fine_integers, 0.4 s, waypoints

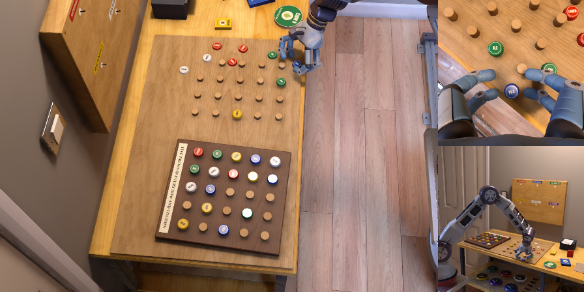R 793 -302 27, 37 33 -87, 64 -77 -1, 44, tips 18 -30 131, 18 29 131, -18 29 131, -18 -30 131. Base. Camera 821 720 1370, 11 -47 -88, -99 -11 -6
79309,-30232,2675,-26982,-9751,-7093,4366,1842,-3026,13076,1842,2939,13059,-1842,2925,13112,-1842,-2955,13063,0,0,0

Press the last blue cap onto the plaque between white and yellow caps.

79333,-30271,1751,-26999,-9770,-7110,1773,1842,-1665,13082,1842,1839,13064,-1842,1718,13090,-1842,-1855,13068,-2,-5,-5
